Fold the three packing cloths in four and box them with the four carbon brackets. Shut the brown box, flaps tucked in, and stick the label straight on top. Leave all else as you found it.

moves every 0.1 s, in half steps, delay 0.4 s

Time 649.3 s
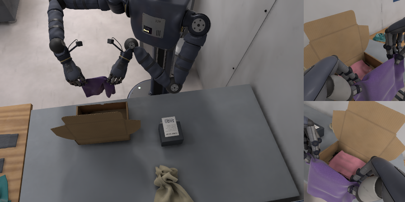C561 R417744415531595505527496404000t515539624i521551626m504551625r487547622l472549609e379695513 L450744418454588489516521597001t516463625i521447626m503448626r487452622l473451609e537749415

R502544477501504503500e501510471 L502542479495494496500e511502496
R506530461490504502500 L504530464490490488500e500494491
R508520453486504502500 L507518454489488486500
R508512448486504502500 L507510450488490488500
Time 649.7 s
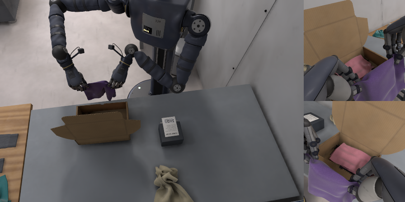C561 R417756415530595511525504403000t515539624i521551626m504551625r487547622l472549609e379698510 L450756418454588488515521597001t516463625i521447626m503448626r487452622l473451609e542753417

R508506446484504501500 L508506448488490488500
R511506445484502501500 L508506448488490488500
R510506447484504501500 L508506448488490488500
R508504446484506501500 L508506448486490489500e496482480
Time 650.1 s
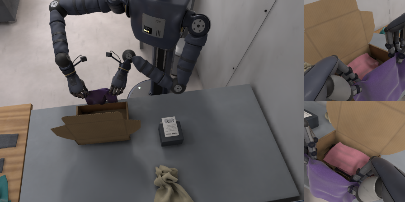C561 R418763406529596505523498403000t515539624i521551626m504551625r487547622l472549609e379701504 L451762410462590480510526596001t516463625i521447626m503448626r487452622l473451609e543752416

R508502446484506501500 L507502445483490489500
R510502447485506499500 L507502445483492489500
R510506447485506499500 L508504446485492490500
R510508447482506500500 L508506446485492490500
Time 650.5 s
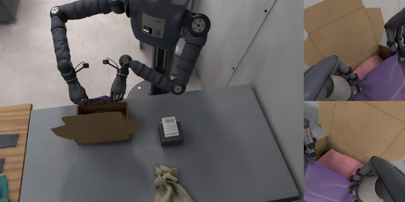C561 R420764394528596493520487403000t515539624i521551626m504551625r487547622l472549609e380705497 L453764398472591469506533594001t516463625i521447626m503448626r487452622l473451609e542750413

R508510448484506501500 L508510448487494491500
R508512448487506500500 L508512448488494492500
R509516449487506500500 L508518448488494492500e503488486
R508520451487506500500 L507520450487496494500
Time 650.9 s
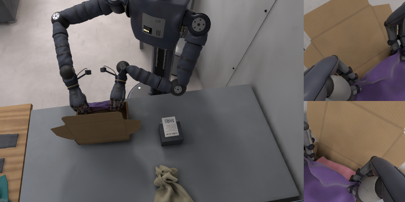C561 R422765382528594482516476404000t515539624i521551626m504551625r487547622l472549609e382708490 L454765386481588457503544590001t516463625i521447626m503447626r487452622l473451609e542747409

R507524459491506500500 L506522456489498495500
R505526467493504501500 L505526467493498496500
R504522478494502499500 L504522478
R503516486e507504486 L503518488496500498500
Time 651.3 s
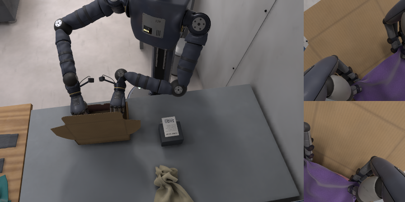C561 R423767372527592472513468406000t515539624i521551626m504551625r487547622l472549609e386713483 L456767376488586450503551586001t516463625i521447626m503447626r487452622l473451609e542744407

R501508494 L503508495
R499502497 L501504498
hold
hold
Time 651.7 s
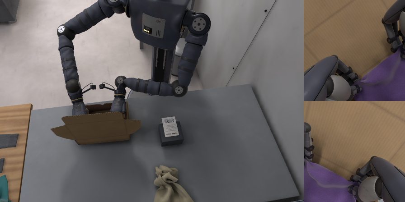C561 R424773364527590466510462408000t515539624i521551626m504551625r487547622l472549609e389718478 L457772368491583445503556583001t516463625i521447626m503447626r487452622l473451609e543744406

hold
hold
hold
L499498502
hold
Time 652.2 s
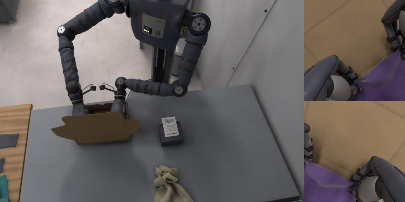C561 R424773364527590466510462408000t515539624i521551626m504551625r487547622l472549609e390718476 L457773367492582444503557582001t516463625i521447626m503447626r487452622l473451609e543744406

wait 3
R501510498505496504500 L501510498505500498500
R502520496511492510500 L502522496510500498500
R503524495513490511500 L502528496512502499500
R503524495513490511500 L502524496511502501500
R501516498 L502514496506502501500
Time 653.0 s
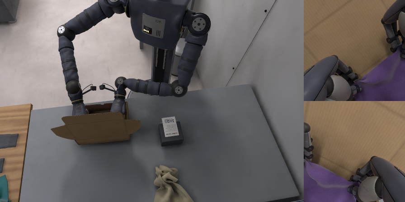C561 R424773364527590466510462408000t515539624i522551626m504551625r487547622l472549609e390718476 L457773368492582444503557582001t516463625i521447626m503447626r487452622l473451609e543744406

R503504499503498504500
hold
R500498500
hold
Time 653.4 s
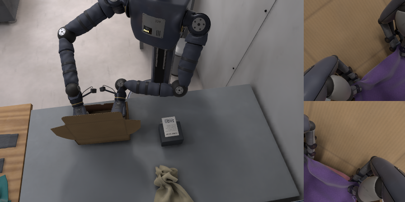C561 R424778363522594475518471406000t515539624i522551626m504551625r487547622l472549609e391717472 L457778367492586450505550586001t516463625i521447626m503447626r487452622l473451609e543745407

Rt504532484i497480491m501492496l500501501 Lt503466483i498521490m501510494l499500500
Rt503520491i499490496m501499498r499506500l499506501 Lt501478491i499511495m501503497r500495500l499495500
Rt501501498i499505499m500509500r500512500l499514501 Lt499497498i500496499m501493499r500488500l499488501
Rt500490500i499514500m500511500r500516501l500514500 Lt499509500i500491499m501489500r500486500l500482500
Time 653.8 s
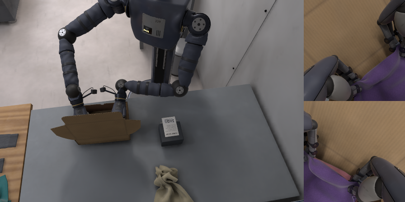C561 R425779363521595476520472406000t515539624i522551626m504551625r487547622l472549609e392717471 L457779367491587451505549587001t516463625i521447626m503447626r487452622l473451609e544745407

Rt500487501i499514500m500513501r501510500l501512500 Lt499512500i500488499m500489499r501491499
Rt500487501i499512499m500508500r500508500l501507499 Lt499512500i500489499r501492499
Rt500495500i500504499 Lt500504500i500495500m500497500
Rt500499500 Li499500500r500496500
Ri500499500 Li500502500
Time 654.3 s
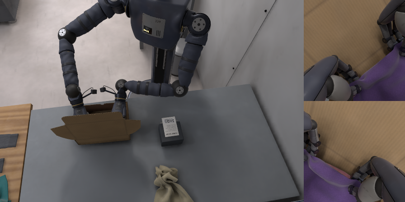C561 R424779363521595476520472406004t515538623i521556626m504558625r487558622l471561610e392717471 L457779367491587451505549587007t516463624i521442626m504441625r487442622l472440610e544745407

Li500501500
hold
hold
hold
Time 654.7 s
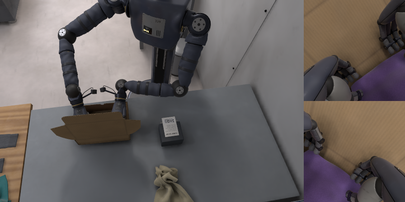C561 R424779363521595476520472406024t515527624i521567625m504566625r487566622l472568609e392717471 L457779367491587451505549587025t515473624i521433625m504434625r488434621l472432609e544745407

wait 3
R500496500 L500494500
R500490500499500497500 L500490500
R499482502 L502482501e500490491
R499476502497502496500 L502476501
R499470502498502495500 L502470501499498502500
R498468504498502495500 L503468504
R496466505497502496500 L501466507499500502500
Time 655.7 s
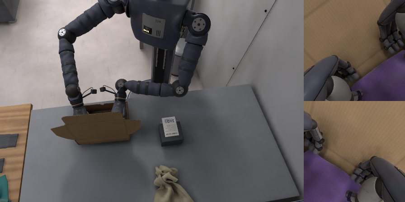C561 R424778363522595476519472406024t515527624i521566625m504566625r487566622l472568609e392717471 L457778367491587451505549587024t515473624i521434625m504434625r488434621l472432609e544745407

R496466509499502497500 L500466509501502503500
R497468512502502496500 L501468512501502503500
R496468513 L500470513501502503500
R498470513501502498500 L500472513e500492491
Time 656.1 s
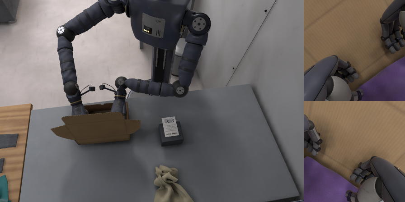C561 R424772363524594474517470406024t515527624i521566625m504566625r487566622l472568609e390715473 L458772367491587451504550587024t515473624i521434625m504434625r488434621l472432609e544743405

R497476512e489482513 L502474510
R497484510e491484509 L501482507499500502500
R497486505 L501488507
R501494503501500498500 L501494503502500501500
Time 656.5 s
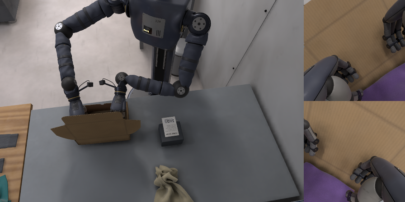C561 R423766365526593474515470406024t515527624i521566625m504566625r487566622l472568609e387712476 L457766369489587451504549587024t515473624i521434625m504434625r488434621l472432609e544743404

hold
R500500500 L500500500
hold
R501498503t500495500i500505500m500505500r500506500l500506500 Lt500504500i500495500m500495500r500495500l500495500
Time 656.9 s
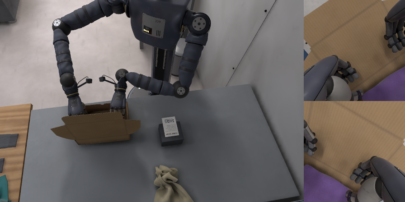C561 R423761368526593474514470406024t515527624i521566625m504566625r487566622l472568609e386709478 L458761372488586451504550587024t515473624i521434625m504434625r488434621l472432609e544741403

R503496508t500494500i500506500m500506500r500507500l500507500 L504494506500502500500t500509500i500491500m500491500r500490500l500490500
R506492516 L510488512498504499500
R508486529503500499500 L516482517499504497500r500495500
R510480538504500500500 L520476523499504497500
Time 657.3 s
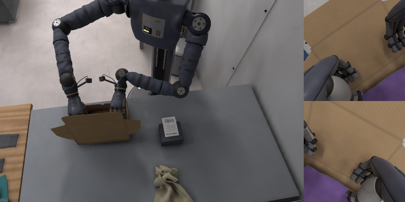C561 R423761368527593474514470406024t515527624i521566625m504566625r487566622l472568609e386709478 L457761372488587452504549587024t515473624i521434625m504434625r488434621l472432609e544741403

R513476546504500500500 L523472527499504497500
R515476552504500500500 L524472528499506497500
R515478556506500501500 L525474526501506498500
R516482559506500501500 L526476524501506498500e516492490
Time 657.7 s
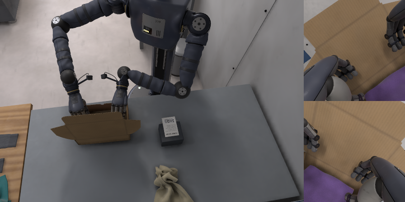C561 R424759372527593475514471405035t515522624i521572625m504572625r487573622l472574609e384708481 L460758374487587452507549587041t515481624i521425625m504425625r488424621l472422609e546741402

R516486559506500501500 L527478522502504496500
R516490559505500498500 L526482519502506496500
R513494560505500498500 L525486517504506497500
R513496560504500500500 L526488515504504497500
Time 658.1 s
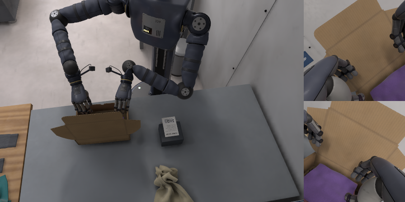C561 R427754384526594479514474404036t515522624i521572625m504572625r487573622l472575609e381705489 L465752380486587452511549586042t515482624i521425625m504425625r488424621l472422609e549741401

R515496561506500501500 L524488514502504496500
R515496561 L522490513502504496500
R514494554504498500500 L521490512
R511496546504498500500 L519492511503502499500
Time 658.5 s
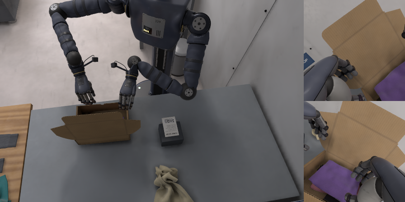C561 R429752395527595481513477404036t515522624i521572625m504572625r487573622l472575609e380702499 L470749384486588454515548586042t515482624i521425625m504425625r488424621l472422609e553740399

R509498536 L514494507503502499500
R506498525 L509496504
R503498512 L504498502501502498500
hold
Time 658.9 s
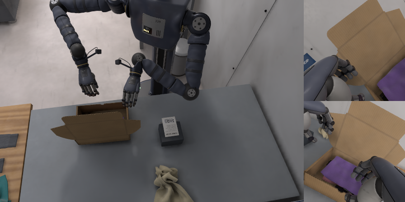C561 R433751408526595485514481403036t515522624i521572625m504572625r487573622l472575609e379699509 L475746387487589455518546587042t515482624i521425625m504425625r488424621l472422609e556740399

L500500500
hold
hold
B500500507
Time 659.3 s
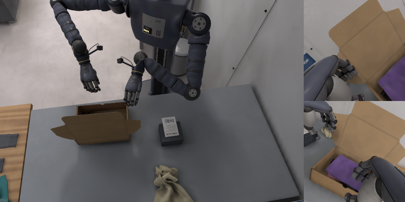C561 R434751413526595485514481403036t515522624i521572625m504572625r487573622l472575609e379698513 L477746388487589457520545587042t515482624i521425625m504425625r488424621l472422609e558740399

B500500520
B500500536
R504500497 L504500497 B500500550
R504500495502500501500 B500500561
L505500498500498500500 B500500568
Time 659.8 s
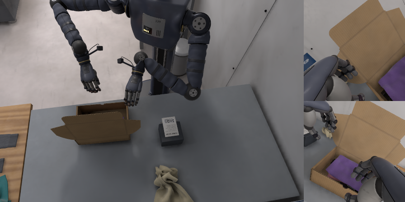C561 R434751413526595486515481403036t515522624i521572625m504572625r487573622l472575609e379698512 L477746388487589457520545587042t515482624i521425625m504425625r488424621l472422609e558740399

B500500573
R502498501 B500500574
B500500573
B500500567
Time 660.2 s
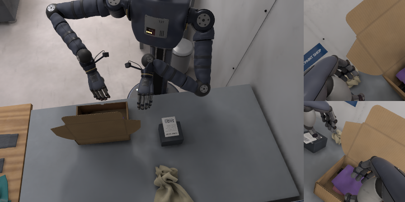C561 R449751400528596491530482406036t515522624i521572625m504572625r487573622l472575609e379698493 L496746382495589455505545589042t515482624i521425625m504425625r488424621l472422609e572740405

B500500559
R499500502 B500500548
B500500536
L497500501 B500500521
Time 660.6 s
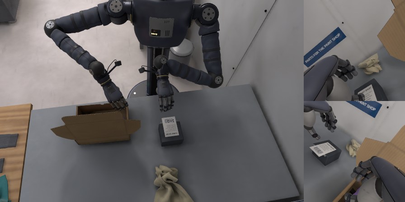C561 R473751387529596497549482415036t515522624i521572625m504572625r487573622l472575609e383698462 L522746380505589455485545588042t515482624i521425625m504425625r488424621l472422609e591740419

R496500500 L496500500
R495500502 L496500500500502500500
hold
hold
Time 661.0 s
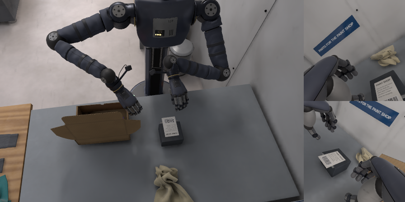C561 R488751382529596501560482422036t515522624i521572625m504572625r487573622l472575609e390698443 L538746382510589456474545585042t515482624i521425625m504425625r488424621l472422609e602740430

hold
L505502489502502501500t500502500i500497500m500498500r500497500l500498500
L506502478503504504500
L509504462502508505500t500502500i500498500m500498500r500498500
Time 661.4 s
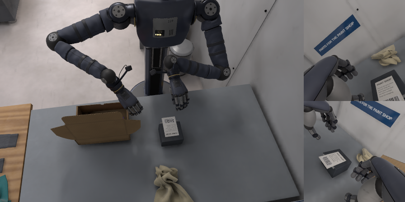C561 R488751382529596501561482422036t515522624i521572625m504572625r487573622l472575609e391698441 L538746382510589456474545585042t515482624i521425625m504425625r488424621l472422609e603740431

L513506451504510506500
L518508440505512507500
L520508432507514508500e535478501
L519508429506516510500e534476499
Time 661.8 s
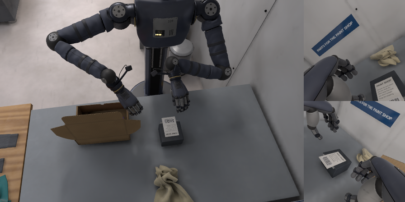C561 R488751382529596501561482422036t515522624i521572625m504572625r487573622l472575609e391698442 L538746379508590457475544587045t515483624i521423625m504423625r488422621l472420609e604740432

L515510427506516510500e526480497
L513516428508512506500e511484492
L508516428509508504500e496482485
L504520428511504501500e484484479
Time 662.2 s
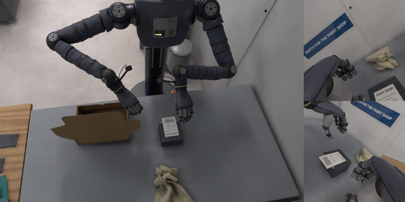C561 R488751382529596501560482422036t515522624i521572625m504572625r487573622l472575609e391698442 L542748365500592461482538591046t515484624i521422625m504422625r488422621l472420609e610737432

L499524428512502499500e472482471
L497526429512502497500
L496526431512502497500
L497524438511502496500
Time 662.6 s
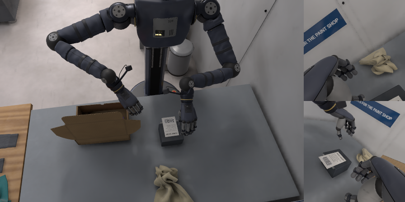C561 R488751382529596501560482422036t515522624i521572625m504572625r487573622l472575609e391698442 L544752350493594468488531594046t515484624i521422625m504422625r488422621l472420609e613733430

L497520447508502497500
L497514461505500498500
L498512472505500498500
hold
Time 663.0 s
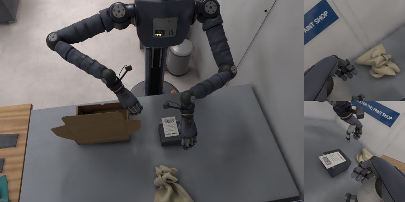C561 R488751382529596501560482422036t515522624i521572625m504572625r487573622l472575609e391698442 L543758336494597477489522597046t515484624i521422625m504422625r488422621l472420609e606729424

L500500496
hold
hold
hold
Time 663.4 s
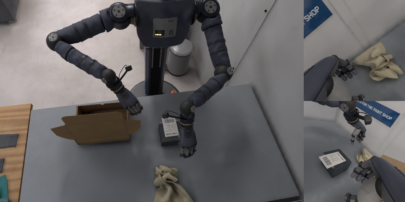C561 R488751382529596501561482422036t515522624i521572625m504572625r487573622l472575609e391698442 L543761328496598482490517598046t515484624i521422625m504422625r488422621l472420609e599726420

hold
L502502501
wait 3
L503500499
L507500499500498500500 B500500498
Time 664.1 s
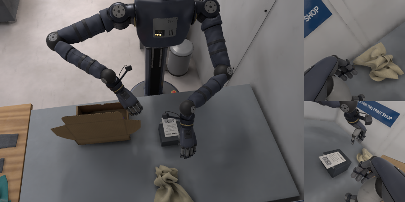C561 R488751382529596501561482422036t515522624i521572625m504572625r487573622l472575609e391698442 L543761328496598482490518598046t515484624i521422625m504422625r488422621l472420609e599726420

R497500501 L508500502 B500500495
R492500503500502500500 L507498504 B500500492
R489500504 L510498503500498500500 B500500490
R489500504500502500500 L514500503 B500500487
R491500505500502500500 L521500503500496500500 B500500485
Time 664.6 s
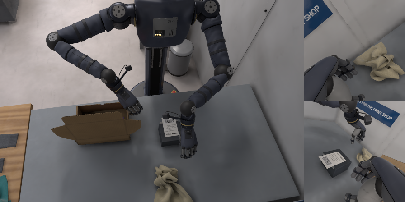C561 R487751382529596501560482422036t515522624i521572625m504572625r487573622l472575609e391698442 L543761328496598482490518598046t515484624i521422625m504422625r488422621l472420609e599726420

R492500503500502500500 L528500502500496500500 B500500483
R494498504500502500500 L536500504500494500500 B500500482
R494498504500502500500 L539500506500494500500e530498508 B500500480
R494500504500502500500 L543500508500492500500e531496509 B500500479
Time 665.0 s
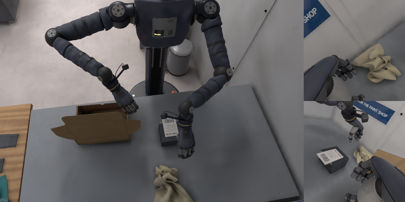C561 R482751384529596500557482419036t515522624i521572625m504572625r487573622l472575609e388697447 L540761328495598482492518598046t515484624i521422625m504422625r488422621l472420609e598727418

R495500502 L546498507500492500500 B500500478
R495500502 L547500508500492500500 B500500477
R496500503500502500500 L552500508500492500500 B500500476
R496500503 L553500506500492500500 B500500476
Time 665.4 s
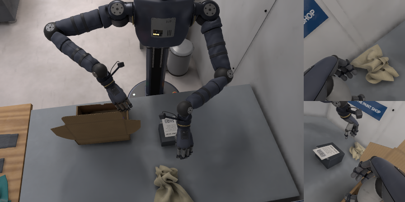C561 R474751387529596497551482416036t515522624i521572625m504572625r487573622l472575609e385697456 L538761328495598482493518598046t515484624i521422625m504422625r488422621l472420609e599727415

L555500507500490500500 B500500476
L556500508500490500500 B500500476
L556500508500490500500 B500500477
R503500499 L556500508501490498500 B500500478
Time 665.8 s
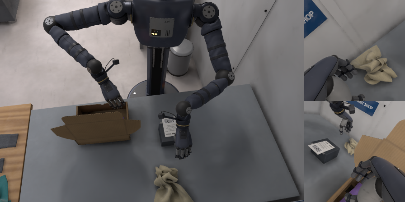C561 R466751390529596496545482412036t515522624i521572625m504572625r487573622l472575609e382696466 L537761328495598482493518598046t515484624i521422625m504422625r488422621l472420609e600727413

R504500497 L555500507501492498500e538494514 B500500479
R504500497500498500500 L553500506500492500500e538492514 B500500480
R504500497 L550500507500492500500 B500500482
R506500496 L546500507502492501500 B500500484
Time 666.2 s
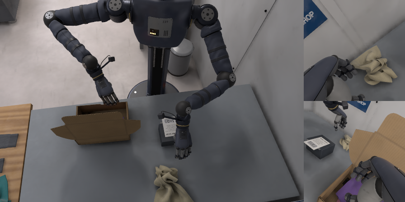C561 R458751395529596493537482409036t515522624i521572625m504572625r487573622l472575609e380696477 L537761327495598482493518598046t515484624i521422625m504422625r488422621l472420609e602728411

R508500497500498500500 L544500506502492501500 B500500486
R508500497 L539500506500494500500 B500500489
R507500495500498500500 L533500505500494500500 B500500491
R507498495 L530500503 B500500493
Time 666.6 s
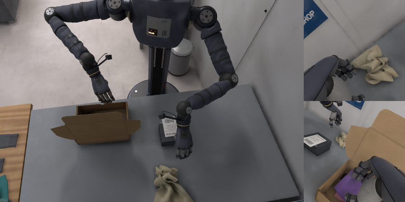C561 R452751398528596492533482407036t515522624i521572625m504572625r487573622l472575609e379696484 L538761328495598482493518598046t515484624i521422625m504422625r488422621l472420609e604727409

R507498495500498500500 L523500502500496500500 B500500495
R509500495 L517500502
R509500495500498500500 L514500503500498500500
R506500496500498500500 L512500503500498500500
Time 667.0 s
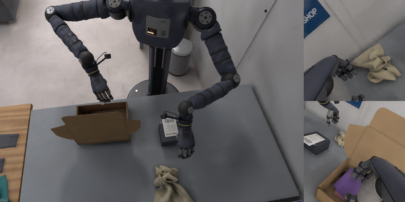C561 R451751399528596491531482407036t515522624i521572625m504572625r487573622l472575609e379697487 L541761328495598482491518598046t515484624i521422625m504422625r488422621l472420609e606727408

R504500497 L508500502
hold
hold
R500500500
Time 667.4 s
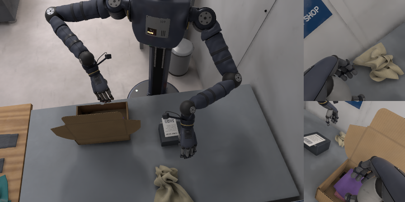C561 R452751399528595491532482407036t515522624i521572625m504572625r487573622l472575609e379698486 L543761328495598482490518598046t515484624i521422625m504422625r488422621l472420609e608727409

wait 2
L495504493503500499500
L486508487
L478514476505500498500
L473520469509500495500
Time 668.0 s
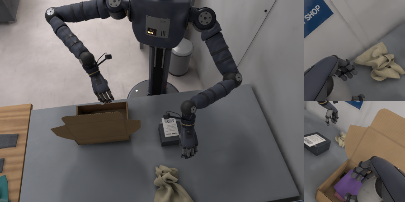C561 R452751398529595491532482407036t515522624i521572625m504572625r487573622l472575609e379698486 L544761328496598482490518598046t515484624i521422625m504422625r488422621l472420609e609727410

L467524464512500495500
L461528461512500495500
L459530462511500496500
L454532466508500497500
